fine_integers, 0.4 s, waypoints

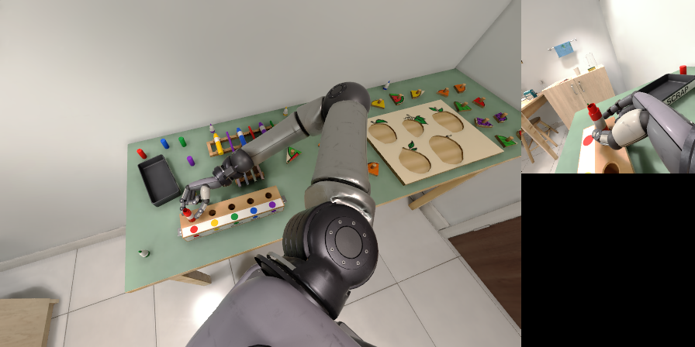R 363 -71 66, -42 84 -34, 89 45 1, 13, tips 12 21 104, 13 56 105, 5 37 56, -8 35 49. Base. Head -48 58. Camera 96 -53 578, 35 -39 -85, -75 -66 0
36307,-7090,6646,-10313,-17014,-7403,1300,1237,2079,10412,1298,5611,10532,543,3667,5558,-802,3487,4886,0,0,0,-8456,10177

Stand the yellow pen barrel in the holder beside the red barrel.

37067,-8430,8304,-10607,-16969,-7331,1903,1237,1681,10410,1254,6154,10534,547,3548,6149,-798,3398,5510,-13,-6,0,-8445,10174
